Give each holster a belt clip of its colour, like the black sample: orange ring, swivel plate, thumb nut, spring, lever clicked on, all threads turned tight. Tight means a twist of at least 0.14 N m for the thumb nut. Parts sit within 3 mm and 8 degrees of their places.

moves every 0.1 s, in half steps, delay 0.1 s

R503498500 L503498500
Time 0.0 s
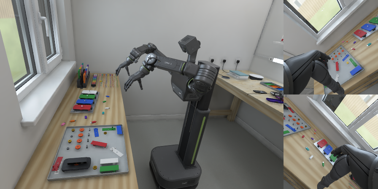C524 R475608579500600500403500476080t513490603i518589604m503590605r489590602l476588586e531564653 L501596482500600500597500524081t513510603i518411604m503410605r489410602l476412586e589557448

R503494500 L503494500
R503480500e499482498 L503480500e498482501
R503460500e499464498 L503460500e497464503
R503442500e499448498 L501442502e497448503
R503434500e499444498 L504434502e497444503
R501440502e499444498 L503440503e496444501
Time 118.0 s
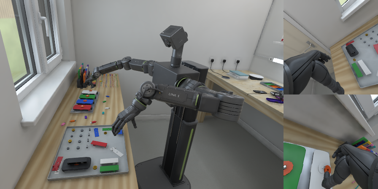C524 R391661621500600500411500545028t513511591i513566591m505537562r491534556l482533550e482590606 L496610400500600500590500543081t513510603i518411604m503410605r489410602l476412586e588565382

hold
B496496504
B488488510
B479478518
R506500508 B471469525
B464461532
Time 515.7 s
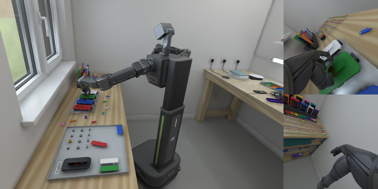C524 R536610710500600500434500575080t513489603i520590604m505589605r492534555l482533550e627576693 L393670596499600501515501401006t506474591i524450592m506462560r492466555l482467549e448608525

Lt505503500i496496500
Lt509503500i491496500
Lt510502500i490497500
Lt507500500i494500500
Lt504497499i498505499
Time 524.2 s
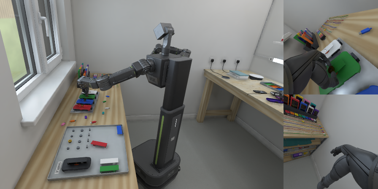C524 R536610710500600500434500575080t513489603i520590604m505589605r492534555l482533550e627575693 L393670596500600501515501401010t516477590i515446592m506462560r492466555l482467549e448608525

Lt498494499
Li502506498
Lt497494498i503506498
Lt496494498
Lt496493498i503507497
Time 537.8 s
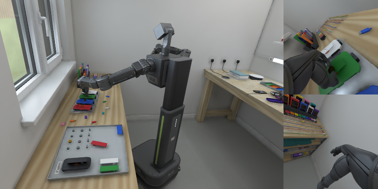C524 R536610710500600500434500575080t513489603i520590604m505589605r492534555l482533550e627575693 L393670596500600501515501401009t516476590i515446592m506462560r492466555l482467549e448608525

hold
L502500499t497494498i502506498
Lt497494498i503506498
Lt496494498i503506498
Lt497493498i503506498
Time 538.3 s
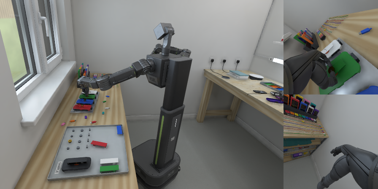C524 R536610710500600500434500575080t513489603i520590604m505589605r492534555l482533550e627575693 L393670596500600501515501401008t514475591i517448592m506462560r492466555l482467549e448608525

Lt497493498i502506498
Lt498493498i502507497
Lt498493498
Lt497499500i503500500
Lt496502500i503497500
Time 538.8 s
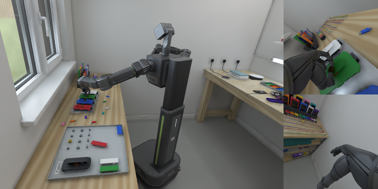C524 R536610710500600500434500575080t513489603i520590604m505589605r492534555l482533550e627576693 L393670596499600500515501401005t508474590i523451592m506462560r492466555l482467549e448608525

Li503495500
Lt500503500i499495500
Lt506503500i494495500
Lt510503500i490496500
Lt510502500i491498500
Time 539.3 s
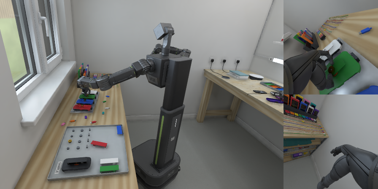C524 R536610710500600500434500575080t513489603i520590604m505589605r492534555l482533550e627576693 L393670596500600501515501401011t507477590i523445592m506462560r492466555l482467549e448608525

Lt506500500i495502500
Lt503496499i499506499
Lt501493498i501509498
Lt499493498i501508498
Lt498495499
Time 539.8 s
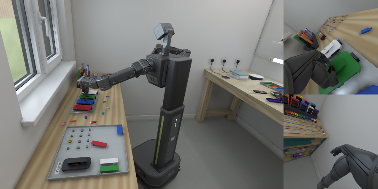C524 R536610710500600500434500575080t513489603i520590604m505589605r492534555l482533550e627575693 L393670596500600501515501401009t516476590i515447592m506462560r492466555l482467549e448608525

Li501505498
Lt497494498i502506498
Lt496494498i503506498
Li504506498
Lt496493498
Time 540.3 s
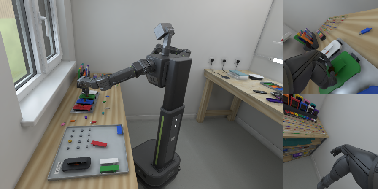C524 R536610710500600500434500575080t513489603i520590604m505589605r492534555l482533550e627575693 L393670596500600501515501401008t513475591i517448592m506462560r492466555l482467549e448608525

Lt497493498i502507498
Lt498492498
Lt497499500i503501500
Lt496501500i503498500
Lt496502500i504496500
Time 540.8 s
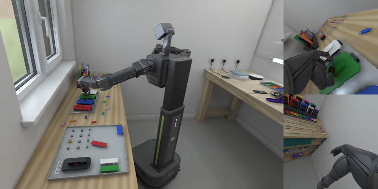C524 R536610710500600500434500575080t513489603i520590604m505589605r492534555l482533550e627576693 L393670596499600501515501401005t507474591i523451592m506462560r492466555l482467549e448608525

Lt499503500i501496500
Lt504503500i496495500
Lt509503500i492496500
Lt511503500i490497500
Lt508501500i493500500
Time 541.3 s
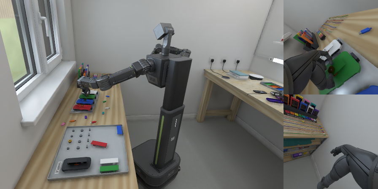C524 R536610710500600500434500575080t513489603i520590604m505589605r492534555l482533550e627575693 L393670596500600501515501401012t509477591i521444592m506462560r492466555l482467549e448608525

Lt504498499i497504499
Lt501494498i500508498
Lt500492498i501509498
Lt498494499
hold
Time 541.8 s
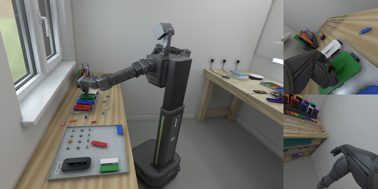C524 R536610710500600500434500575080t513489603i520590604m505589605r492534555l482533550e627575693 L393670596500600501515501401008t516476590i515448592m506462560r492466555l482467549e448608525

Lt497494499i502505498
Lt497494498i503506497
Lt496494498i504506498
Lt496493498
Li503507497
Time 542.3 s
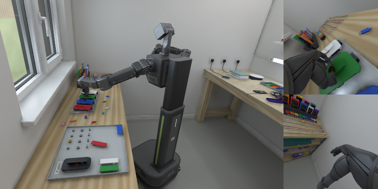C524 R536610710500600500434500575080t513489603i520590604m505589605r492534555l482533550e627575693 L393670596500600501515501401007t513475591i518448592m506462560r492466555l482467549e448608525

Lt498493498
Lt499493498
Lt497500500i502499500
Lt496502500i503496500
Lt497503500
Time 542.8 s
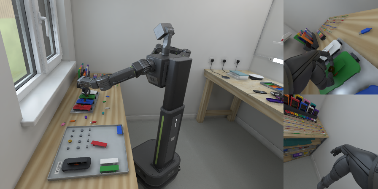C524 R536610710500600500434500575080t513489603i520590604m505589605r492534555l482533550e627576693 L393670596500600500515501401004t507473590i523450592m506462560r492466555l482467549e448608525

Lt501504500i499495500
Lt507504500i494496500
Lt510503500i490497500
Lt509501500i491499500
Lt505499500i495502500
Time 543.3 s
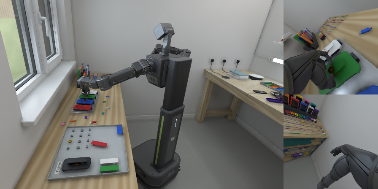C524 R536610710500600500434500575080t513489603i520590604m505589605r492534555l482533550e627575693 L393670596500600501515501401013t511478590i519443592m506462560r492466555l482467549e448608525

Lt502495499i499506499
Lt501493498i501509498
Lt499494499
hold
Lt498495498i502505498
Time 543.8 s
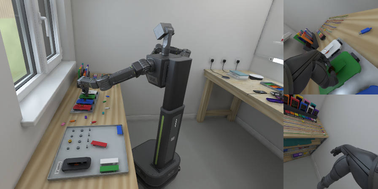C524 R536610710500600500434500575080t513489603i520590604m505589605r492534555l482533550e627575693 L393670596500600501515501401008t516476590i515448592m506462560r492466555l482467549e448608525

Lt497494498i503506498
Lt496494498i503506498
Lt496494498i503506498
Lt497493498i503507498
Lt497493498
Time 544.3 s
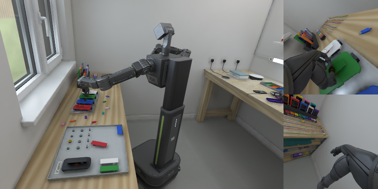C524 R536610710500600500434500575080t513489603i520590604m505589605r492534555l482533550e627575693 L393670596500600501515501401007t511475591i519448592m506462560r492466555l482467549e448608525

Lt498492498
Lt497499500i502500500
Lt497502500i503497500
Lt497503500i504496500
Lt500503500i501495500
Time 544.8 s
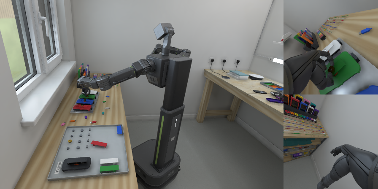C524 R536610710500600500434500575080t513489603i520590604m505589605r492534555l482533550e627576693 L393670596500600500515501401005t506474590i524450592m506462560r492466555l482467549e448608525

Lt505503500i496495500
Lt510503500i491496500
Lt510503500i490498500
Lt506500500i493501500
Lt503497499i498505499
